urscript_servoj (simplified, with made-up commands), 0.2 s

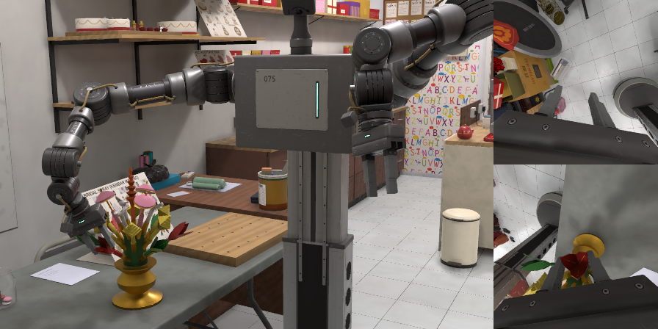R joints 83 53 -122 75 -69 28 84, 402 -470 233, -40 25 -88, 35 -85 -40, 42. L joints 126 40 -126 116 -72 0 -57, 534 343 498, 29 17 -94, -57 -76 -31, 51. Torso joints 928. Base. Camera 1663 580 769, -89 -42 -19, -42 91 -2
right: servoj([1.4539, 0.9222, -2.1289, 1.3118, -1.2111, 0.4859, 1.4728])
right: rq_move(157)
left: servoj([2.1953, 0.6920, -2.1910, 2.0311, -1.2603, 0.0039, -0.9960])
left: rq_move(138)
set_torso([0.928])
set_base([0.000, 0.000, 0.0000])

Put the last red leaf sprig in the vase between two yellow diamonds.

right: servoj([1.4454, 0.9334, -2.1252, 1.3261, -1.2038, 0.4747, 1.4777])
right: rq_move(180)
set_base([0.000, 0.000, 0.0002])
